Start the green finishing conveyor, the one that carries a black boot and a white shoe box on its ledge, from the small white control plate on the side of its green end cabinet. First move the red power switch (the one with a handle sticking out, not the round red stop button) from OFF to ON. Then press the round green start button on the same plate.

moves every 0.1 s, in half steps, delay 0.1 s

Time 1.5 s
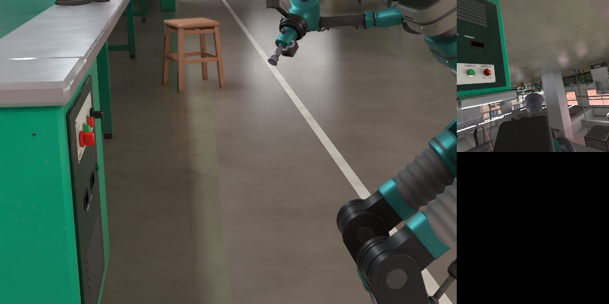C517 R525575682453563439581503441040e616548702

hold
R500506500
R500520500e499516498
R500536500e499532496
R500546500499500498500e499540496
R500550500e498540494
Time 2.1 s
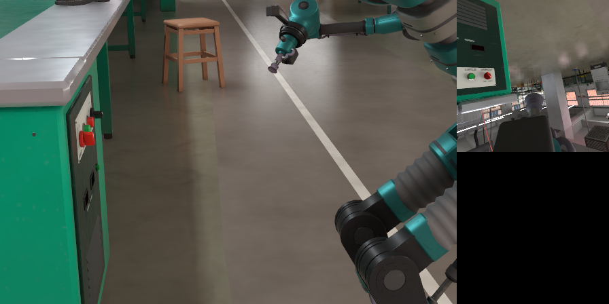C517 R525580682453563439581503441040e616552702

R500542500e501536496
R500538500e501534496
R500536500e501534496
R500530500501500502500e501532496
R500518500e501528498
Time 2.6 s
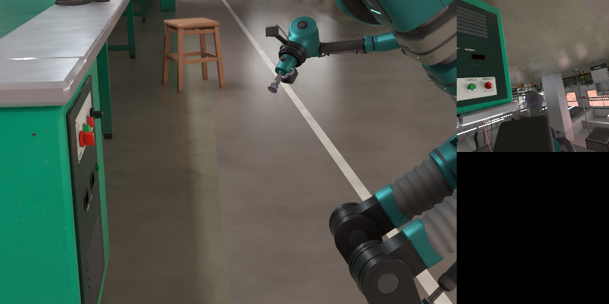C517 R525593682453564438581503442040e615562700

hold
hold
hold
hold
R500500500
R491500497503498503500
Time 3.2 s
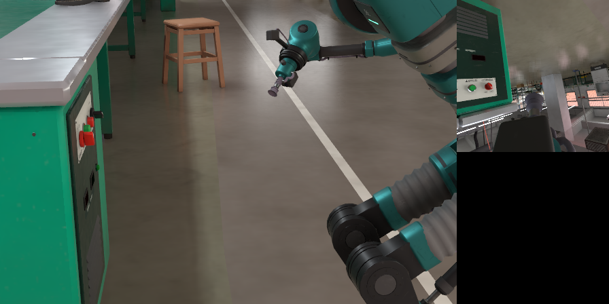C517 R525594682453563439581503442040e616566700

R472500490509496510500
R450502479517494516500
R429504471523490522500
R418504468528486523500
R415504467530484524500
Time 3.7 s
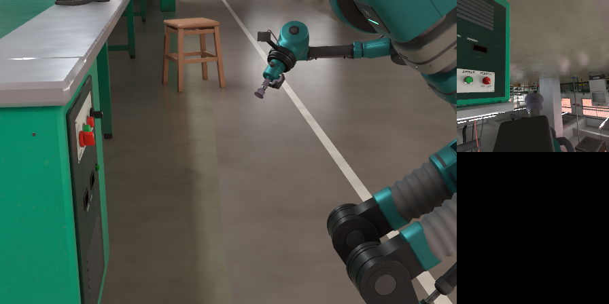C517 R514594678449565444583520447040e608568704

R413504467530484524500
R413504467530482523500
R413504467531480522500
R415502467532478524500e403496512
R415502467534476523500e405508497
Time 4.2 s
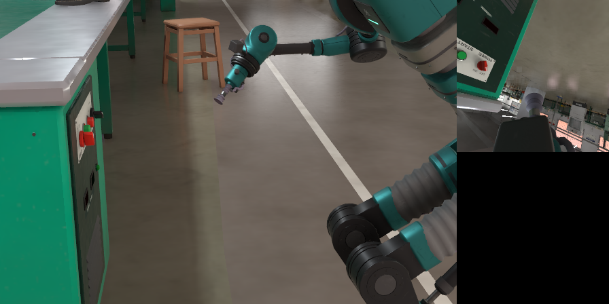C517 R493595669444567452583547469040e582567713

R413504467535474521500e406516486
R413504467535474521500e409524473
R413504465538472522500e412528463
R415504465540472522500
R413504465542472523500
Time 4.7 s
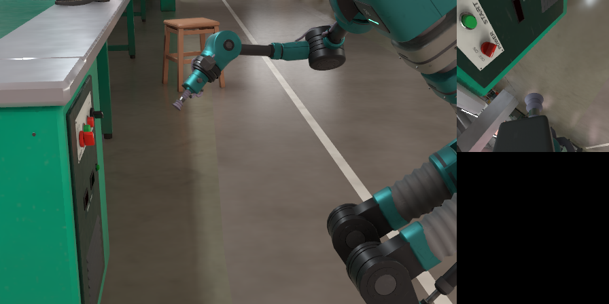C517 R466597659439570462571569512040e557572708

R415504465544470522500
R415504465546470522500
R417504466546472522500
R421502467546474522500
R433502472541478519500
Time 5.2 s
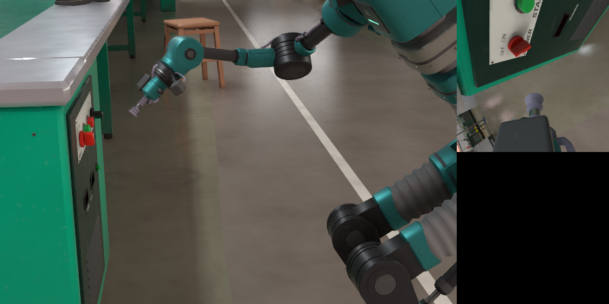C517 R443598650433570474547567558040e535574695

R450502477532482516500
R469502486521488508500
R486502494509496503500
hold
hold
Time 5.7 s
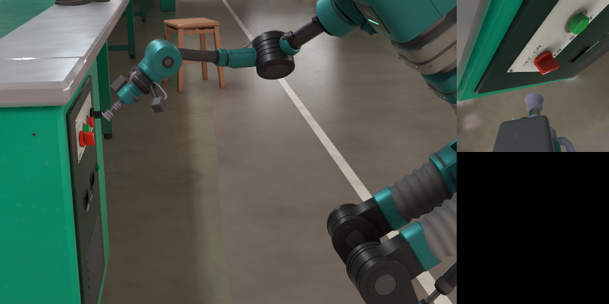C517 R431598645428567482530554579040e526572687

hold
R481524487
R463546473500502500500
R459546481
R467536493
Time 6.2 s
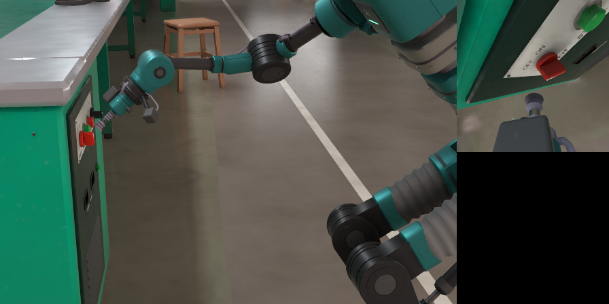C517 R425604641428567482530554579040e523573682

R476522505
R486510515
R492500521
R495496524
R496494530
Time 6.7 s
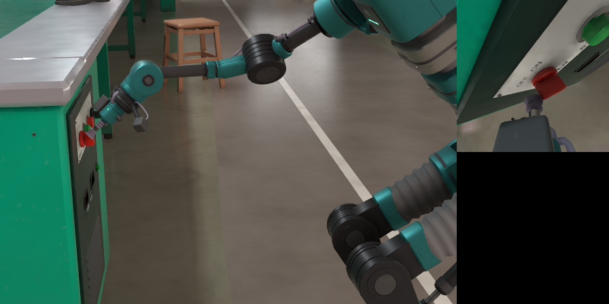C517 R421608644428567482530554579040e519572677

R498496528
R501498516
hold
hold
hold
R510494497
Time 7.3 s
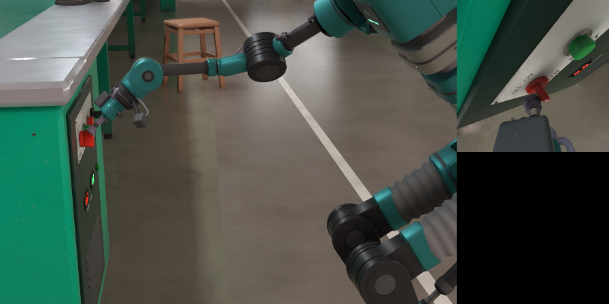C517 R420607648428567482530554579040e520571679

R522486496e517508514
R533486505500504500500
R536492523499506498500
R524506547499510498500
R507522565501514498500
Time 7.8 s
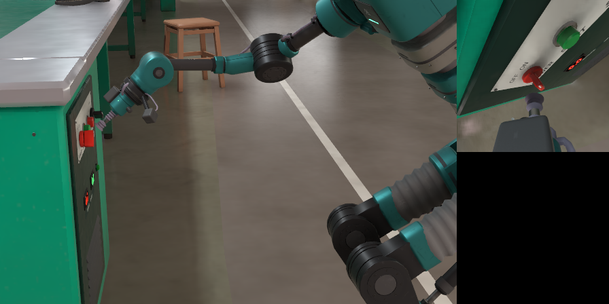C517 R427604650428567484533554578040e525573685

R490536572501516496500
R479542569499516496500
R472532548499512498500
R470518526502508499500
R469508509
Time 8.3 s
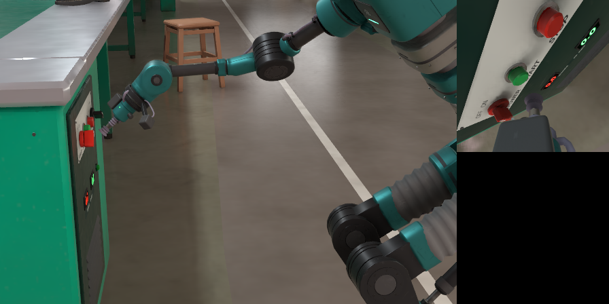C517 R424613667428569494544553573040e525572685

R473502502
R479498498
R480498497
hold
hold
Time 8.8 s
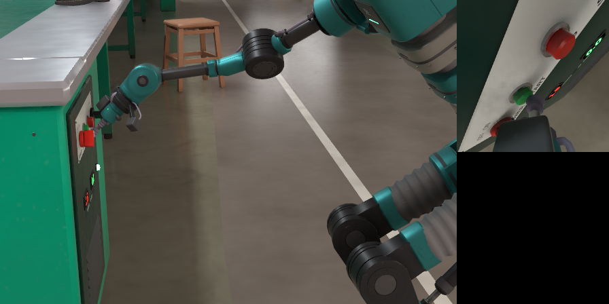C517 R417614668428570495546552572040e518569679

hold
R498502499
hold
R498500499
hold
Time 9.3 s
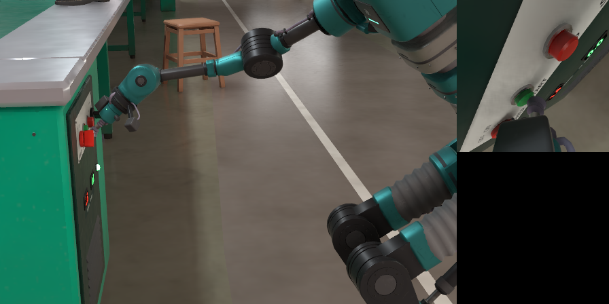C517 R417614668428569496546552572040e518569678

hold
R513498500
R530496502
R551490504
R566482504e559516560
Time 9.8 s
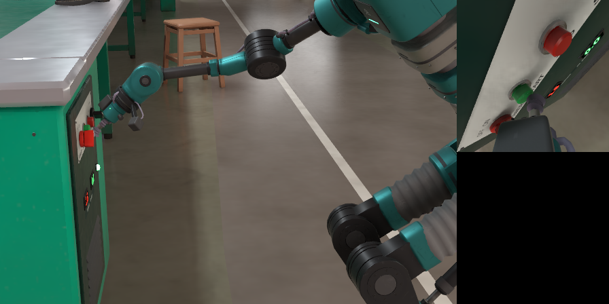C517 R420613669428569495545552572040e521570682

R576472505e564510562
R579464506
R572462504
R563466502
R546474501
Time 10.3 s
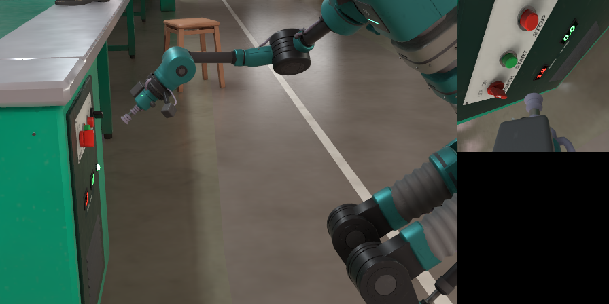C517 R439605670428569496545552572040e537571699

R529482500
R515490500
hold
hold
hold
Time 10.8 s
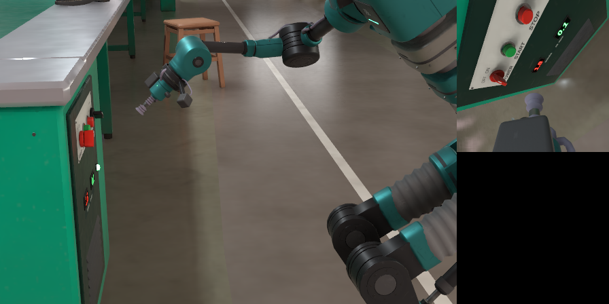C517 R446601670428569495546552572040e542568704

hold
hold
hold
hold
hold
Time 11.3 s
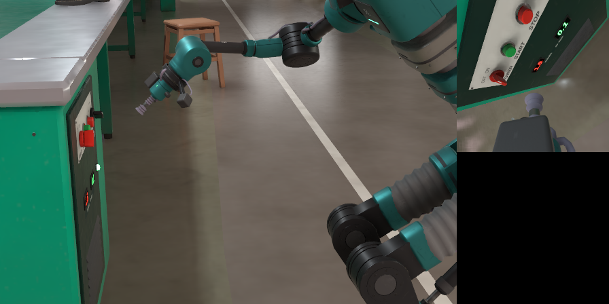C517 R446601670428569495546552572040e542568704

hold
hold
hold
hold
hold
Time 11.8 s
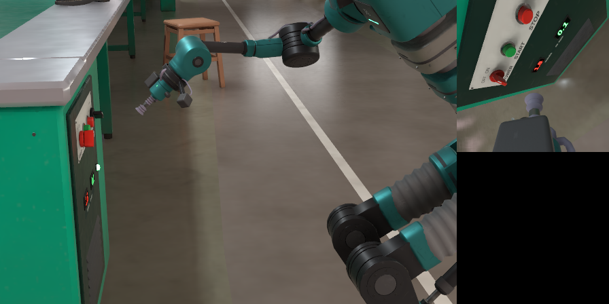C517 R446601670428569495546552572040e542568704

hold
hold
hold
hold
hold
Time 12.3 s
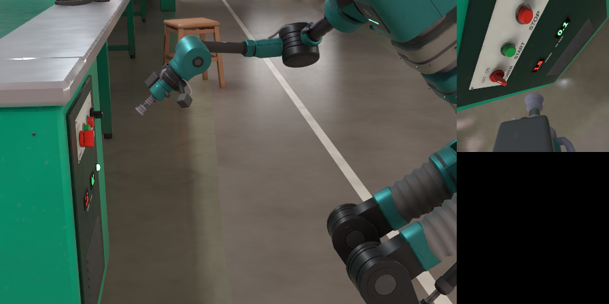C517 R446601670428569495546552572040e542568704

hold
hold
hold
hold
hold
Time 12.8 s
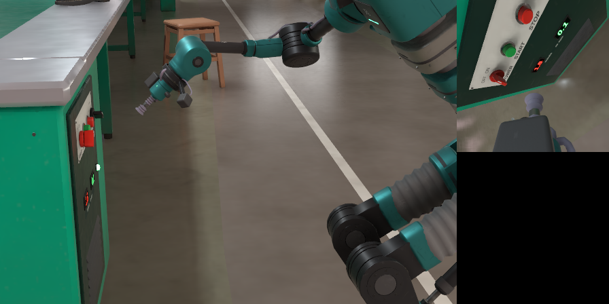C517 R446601670428569495546552572040e542568704

done
